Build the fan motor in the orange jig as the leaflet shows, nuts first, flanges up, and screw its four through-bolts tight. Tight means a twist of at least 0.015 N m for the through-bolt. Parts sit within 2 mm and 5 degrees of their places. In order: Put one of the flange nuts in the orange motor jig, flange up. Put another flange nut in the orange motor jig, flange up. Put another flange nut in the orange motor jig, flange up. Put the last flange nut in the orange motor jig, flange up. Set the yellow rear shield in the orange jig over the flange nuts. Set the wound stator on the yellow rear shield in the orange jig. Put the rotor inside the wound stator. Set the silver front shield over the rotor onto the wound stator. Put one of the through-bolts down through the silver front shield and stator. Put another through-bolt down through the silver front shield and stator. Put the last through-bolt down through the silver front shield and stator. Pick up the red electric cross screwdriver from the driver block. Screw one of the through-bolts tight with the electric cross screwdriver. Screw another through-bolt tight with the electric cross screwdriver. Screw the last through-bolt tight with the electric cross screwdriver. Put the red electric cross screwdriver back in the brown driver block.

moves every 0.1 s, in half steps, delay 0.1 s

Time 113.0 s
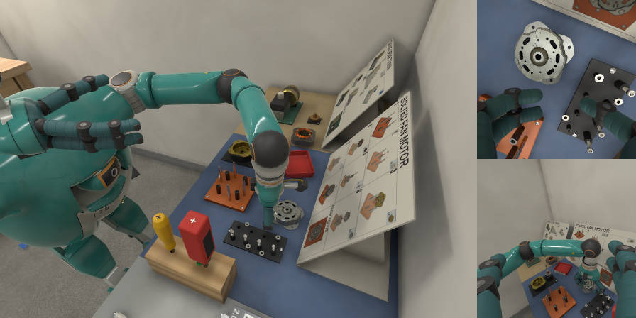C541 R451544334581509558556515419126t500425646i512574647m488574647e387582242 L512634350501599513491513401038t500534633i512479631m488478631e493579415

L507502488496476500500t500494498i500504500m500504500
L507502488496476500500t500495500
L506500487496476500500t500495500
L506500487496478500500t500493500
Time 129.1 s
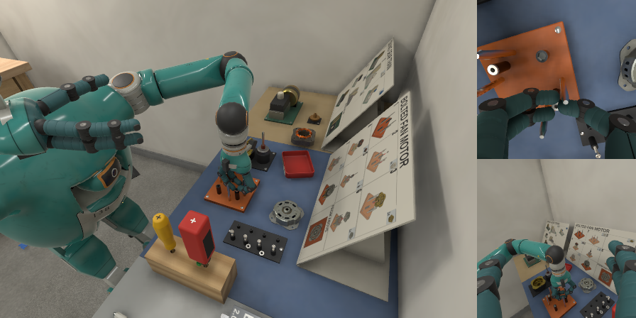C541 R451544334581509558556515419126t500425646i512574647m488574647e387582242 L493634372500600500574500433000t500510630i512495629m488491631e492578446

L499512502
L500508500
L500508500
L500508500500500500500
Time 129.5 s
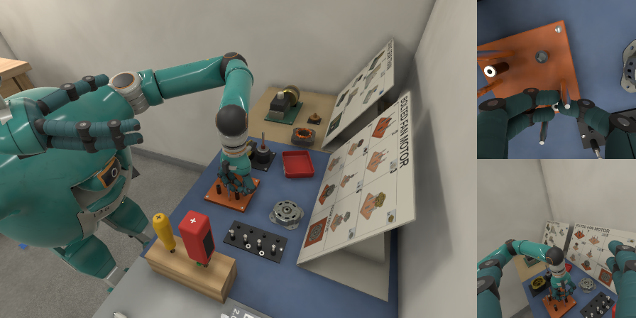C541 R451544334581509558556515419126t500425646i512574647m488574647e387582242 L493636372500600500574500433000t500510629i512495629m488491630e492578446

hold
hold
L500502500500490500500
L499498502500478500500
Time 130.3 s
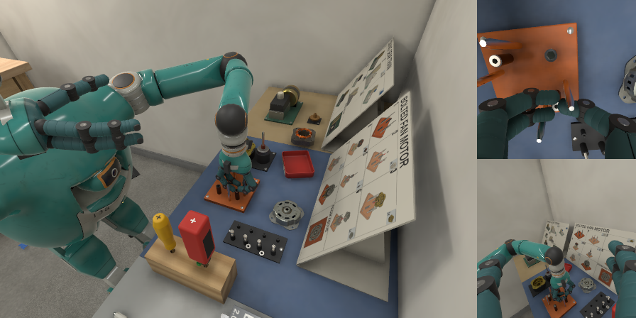C541 R451544334581509558556515419126t500425646i512574647m488574647e387582242 L492636372500600500585500448000t500510630i512495629m488491630e491578447

L502502501502510501500t500498499i500499501m500504499
L502504501500518500500
L502504501500522500500i500500501
L502504501500524500500t500497498m500505498
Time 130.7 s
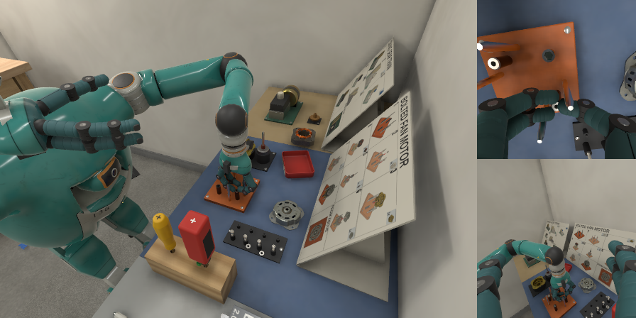C541 R451544334581509558556515419126t500425646i512574647m488574647e387582242 L492636372500600500580500439000t500510630i512494629m488491630e491578447

L501504498500524500500i500501500
L501504498500524500500t500496498
L503504499500524500500
L503504499500524500500
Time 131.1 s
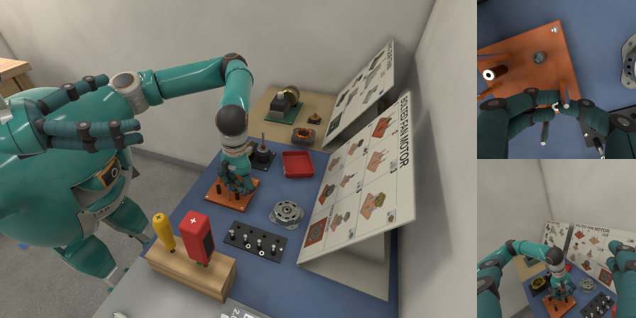C541 R451544334581509558556515419126t500425646i512574647m488574647e387582242 L493636372500600500568500426000t500510630i512495629m488491630e492579447

L503504499500524500500
L503504499500522500500
L502506501500514500500
L502506501
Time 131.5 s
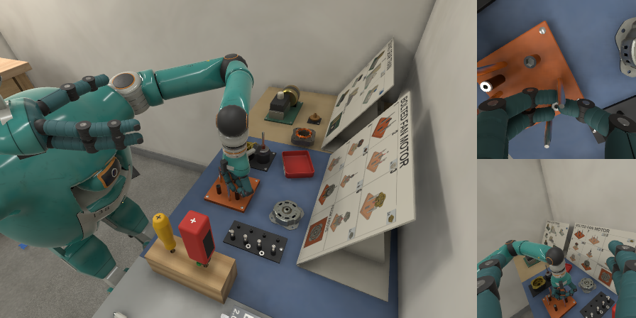C541 R451544334581509558556515419126t500425646i512574647m488574647e387582242 L493636372500600500556500417001t500510630i512494630m488491631e492579446

L502506501
Li500503498
hold
hold
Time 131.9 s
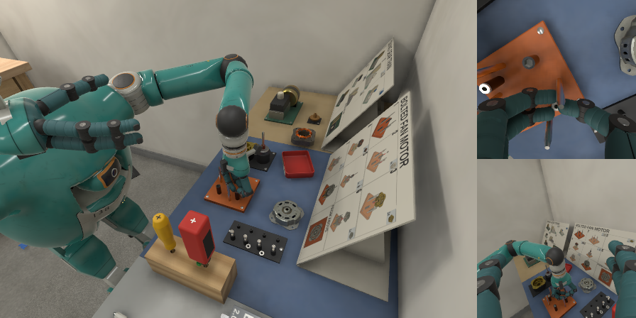C541 R451544334581509558556515419126t500425646i512574647m488574647e387582242 L493637372500600500556500417001t500510630i512494630m488491631e492580447

Lt500498499i500501499m500503499
Lt500500501i500500501m500501500
Lt500502500i500498500m500498500
Lt500503500i500497500m500497500
Lt500505500i500496500m500495500
Lt500507501i500493500m500493501
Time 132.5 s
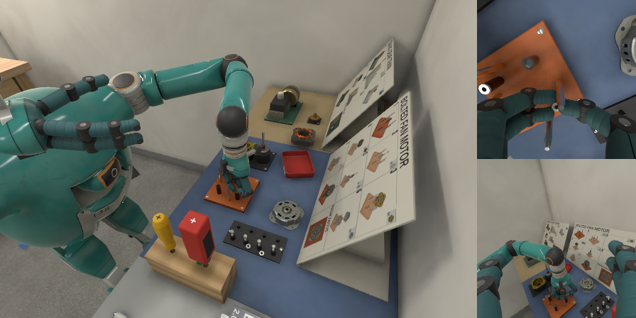C541 R451544334581509558556515419126t500425646i512574647m488574647e387582242 L493637372500600500556500417004t500512629i512491630m488490630e492580447

Lt500508501m500493501
Lt500504501
Lt500501500i500497500m500499500
Lt500499500
L500490500
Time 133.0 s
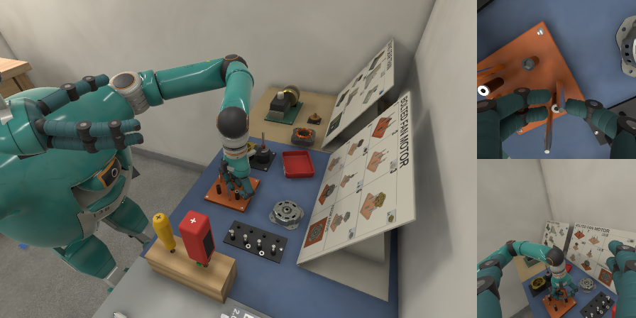C541 R451544334581509558556515419126t500425646i512574647m488574647e387582242 L493637372500600500556500417017t500518630i512485630m488483631e492580447

L500470500t500499500m500501500
L501452494500496500500
L504444486500490500500e500466486
L509454470500476500500e503472469
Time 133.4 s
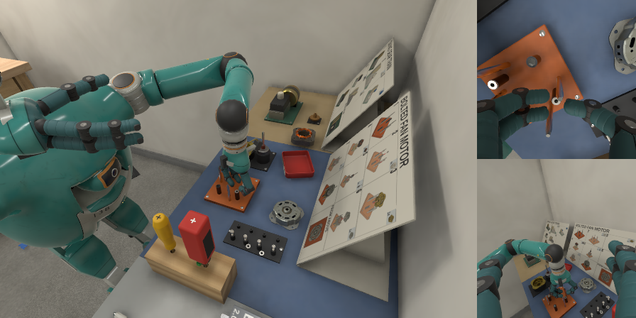C541 R451544334581509558556515419126t500425646i512574647m488574647e387582242 L493630371500600500558500418016t500517630i512484630m488484631e491575445

L514478455500452500500
L517496447502438501500
L519500443500432500500
L519502443501432498500
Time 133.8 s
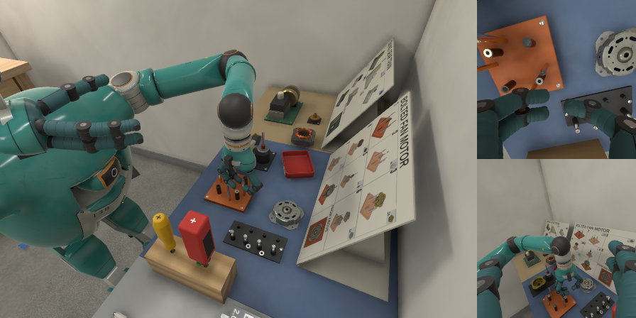C541 R451544334581509558556515419126t500425646i512574647m488574647e387582242 L496625361500600500583501444015t500517630i512484630m488484631e493574434

L519504443501432498500
L519502443498432499500
L519502443498432499500
L519502443500432500500
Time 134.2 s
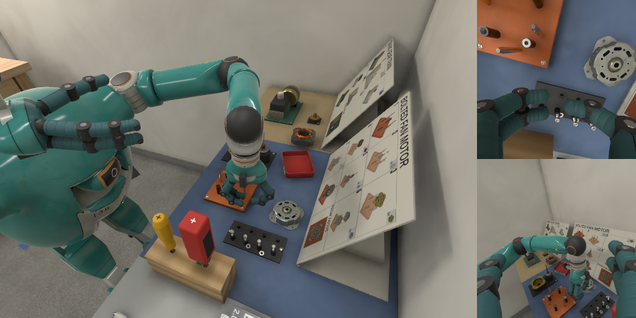C541 R451544334581509558556515419126t500425646i512574647m488574647e387582242 L501626349500600500600500492015t500517630i512484630m488484631e493574422

L519502443501432498500
L519502443499432497500
L519504443498432499500
L517512447500432500500
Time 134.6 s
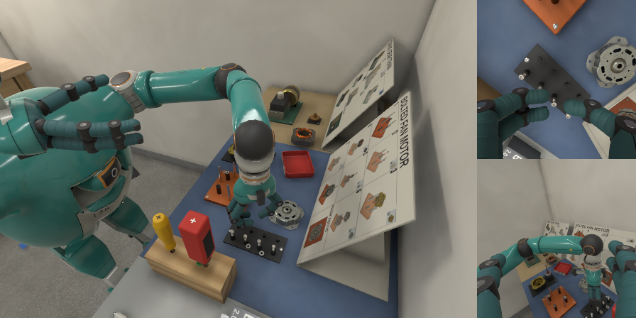C541 R451544334581509558556515419126t500425646i512574647m488574647e387582242 L505626337500600500591500542015t500517630i512484630m488484631e491574408

L514524455501432498500
L512540465499436497500
L508552479498444499500
L505554489498460499500
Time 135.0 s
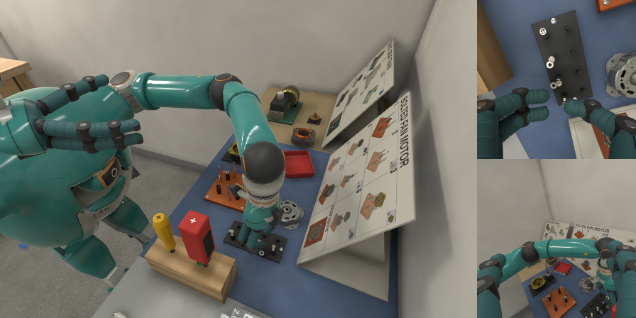C541 R451544334581509558556515419126t500425646i512574647m488574647e387582242 L508633328500600500561500579015t500517630i512484630m488484631e488578400

L500548496
L500532500500496500500
L500514500
L500504500
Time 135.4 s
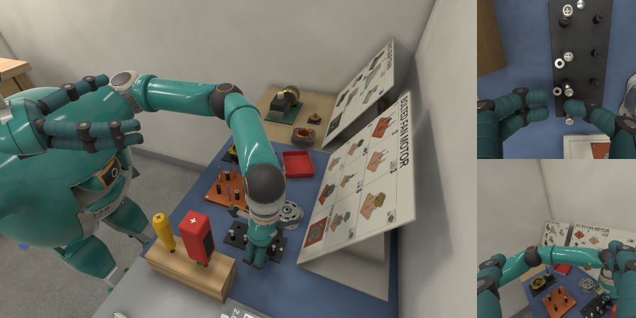C541 R451544334581509558556515419126t500425646i512574647m488574647e387582242 L508641327500600500550500587015t500517630i512484630m488484631e488582399

hold
hold
L500512500
L501524503
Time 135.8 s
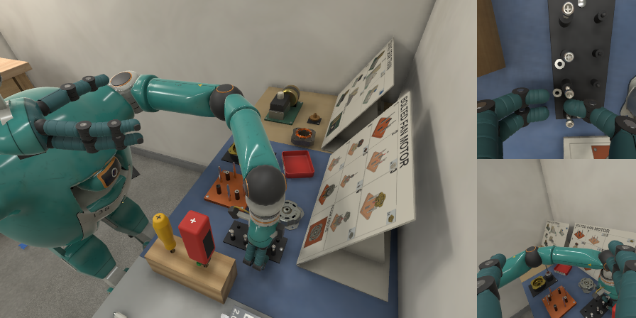C541 R451544334581509558556515419126t500425646i512574647m488574647e387582242 L508643327500600500550500587015t500517630i512484630m488484631e488582399

L501520503
hold
hold
Lt500496500i500504500m500504500
Lt500495500m500505500
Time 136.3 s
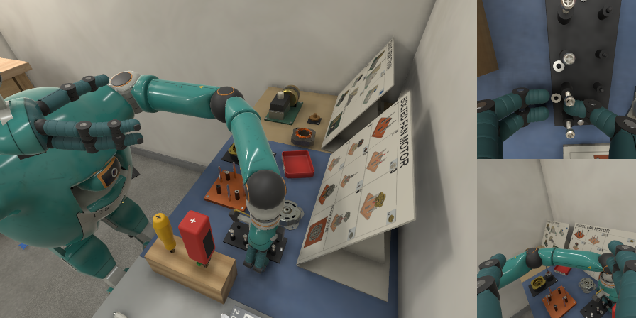C541 R451544334581509558556515419126t500425646i512574647m488574647e387582242 L508645327500600500550500587015t500517630i512484630m488484631e489584399

Li500505500m500505500
Lt500496500i500505500m500505500
Lt500497500i500505500m500505500
Lt500497500i500505500m500505500
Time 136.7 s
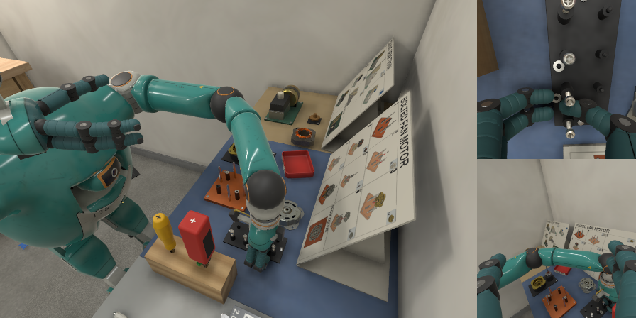C541 R451544334581509558556515419126t500425646i512574647m488574647e387582242 L508645327500600500550500587004t500511630i512490630m488490631e489584399

Lt500501499i500500501m500501499
L500502500t500499499i500501499m500501499
Lt500498498i500502498
Lm500501499
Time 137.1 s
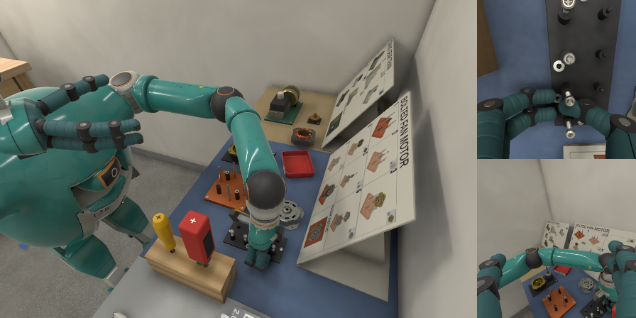C541 R451544334581509558556515419126t500425646i512574647m488574647e387582242 L508645327500600500550500587002t500511629i512491631m488493630e489584399

hold
hold
L500490500m500501500
L500476500
L501452503500504500500t500497499i500503499
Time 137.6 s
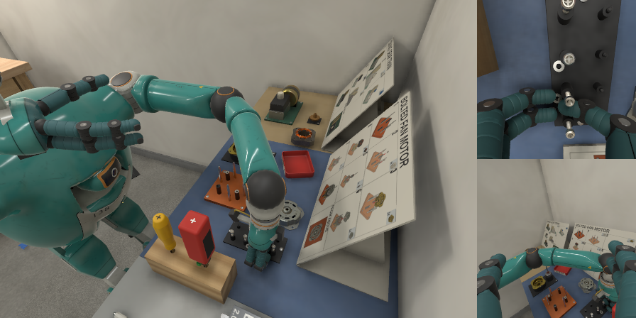C541 R451544334581509558556515419126t500425646i512574647m488574647e387582242 L508645327500600500550500587001t500511629i512491630m488494629e489583399

L499434509500508500500
L496424526500520500500m500501500
L491426544500530500500e510452549
L488450568500536500500t500497498i500504498e516464573
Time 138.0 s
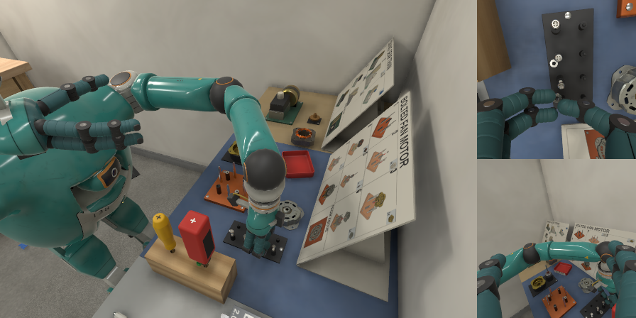C541 R451544334581509558556515419126t500425646i512574647m488574647e387582242 L508632330500600500556500583000t500510629i512491631m488495630e489577402

L487480586500536500500i500505498
L486498595502536501500m500501499
L483498595502538501500
L482500597501538503500t500496498
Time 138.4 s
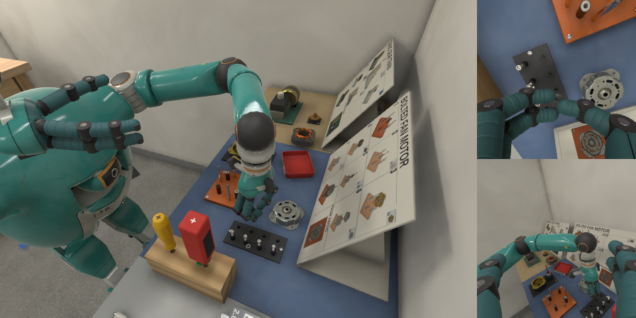C541 R451544334581509558556515419126t500425646i512574647m488574647e387582242 L505625347501600500576500565000t500510629i512491631m488495629e492572421

L483500595501536503500
L483500595502536501500
L484504594502536501500
L486518583501536503500
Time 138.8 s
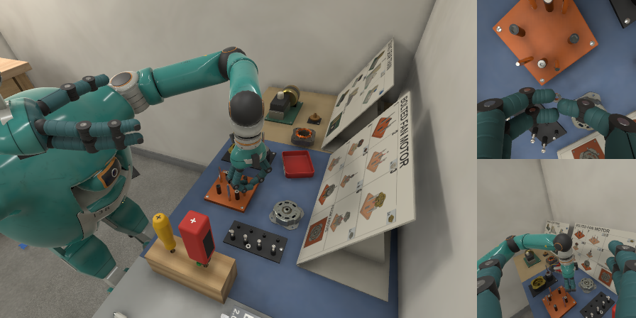C541 R451544334581509558556515419126t500425646i512574647m488574647e387582242 L500625370501600500593499538000t500510629i512490631m488496629e491572447

L488536568501534503500
L492544542500524500500
L497540520500514500500
L499524506
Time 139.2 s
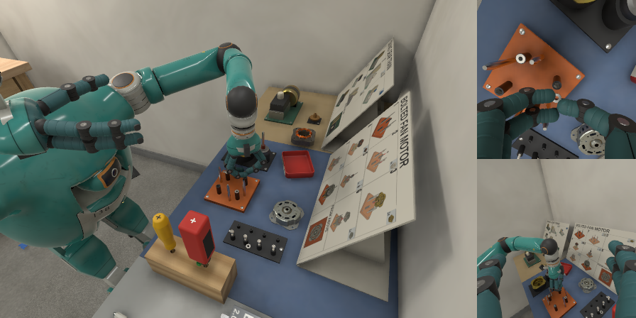C541 R451544334581509558556515419126t500425646i512574647m488574647e387582242 L498633383500600500598500517000t500510629i512490631m488496629e488575457

hold
hold
hold
L500506500
L500512500
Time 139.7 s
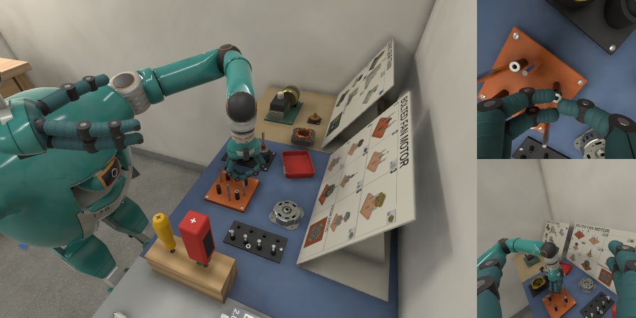C541 R451544334581509558556515419126t500425646i512574647m488574647e387582242 L498635383500600500599500516000t500510629i512490631m488496629e488576457

L500514500
L500510500
L500506500
hold
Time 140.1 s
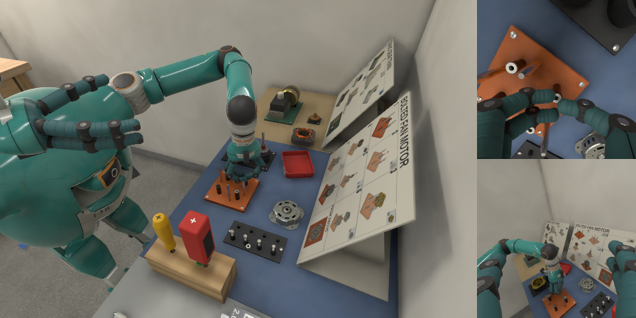C541 R451544334581509558556515419126t500425646i512574647m488574647e387582242 L498637383500600500599500516000t500510629i512491631m488496629e488576457

hold
Lt500498499i500503499
Lt500500501i500501500
Lt500502500i500499500m500498500
Lt500503500i500497500m500497500
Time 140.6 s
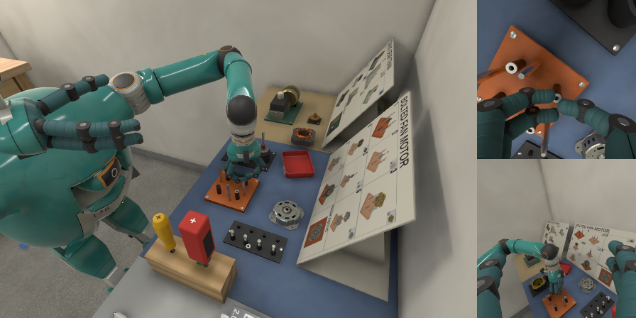C541 R451544334581509558556515419126t500425646i512574647m488574647e387582242 L498637383500600500599500516000t500510630i512491631m488496629e488576457

Lt500505500i500495500m500495500
Lt500507501i500492501m500492501
Lt500508501i500492501m500492501
Lt500504500i500496500m500494501
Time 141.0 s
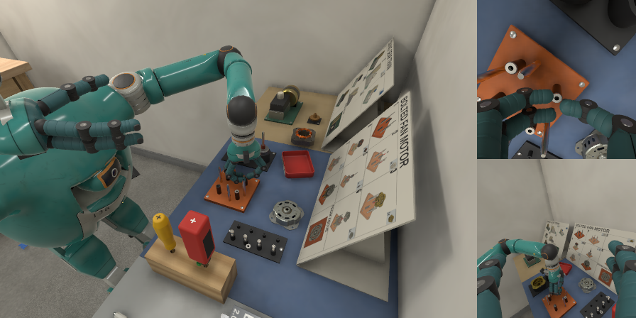C541 R451544334581509558556515419126t500425646i512574647m488574647e387582242 L498637383500600500599500516010t500515629i512485631m488490629e488577457

Lt500501500i500500499m500496501
Lt500499500i500502500
L501488498
L499470497500498500500t500499500
